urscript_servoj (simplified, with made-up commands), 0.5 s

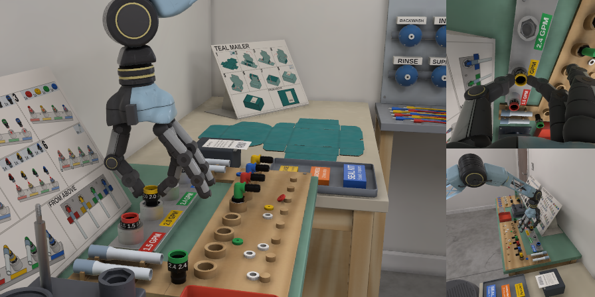R joints 31 63 35 73 -36 59 -157, 843 -170 66, -8 2 -100, -97 24 8, 19, tips 0 -22 175, 30 98 176, 0 20 178, -30 98 176. Torso joints 602. Camera 844 692 375, -14 -95 -28, -99 15 0
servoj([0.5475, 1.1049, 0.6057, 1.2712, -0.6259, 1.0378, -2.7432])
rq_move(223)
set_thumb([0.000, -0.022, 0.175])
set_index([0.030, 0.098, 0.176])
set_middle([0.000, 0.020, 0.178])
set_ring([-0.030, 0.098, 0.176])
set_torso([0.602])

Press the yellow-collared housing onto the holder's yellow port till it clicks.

servoj([0.5370, 1.1455, 0.5893, 1.2569, -0.6380, 1.0070, -2.7352])
rq_move(248)
set_thumb([0.000, 0.008, 0.160])
set_middle([0.000, -0.026, 0.150])
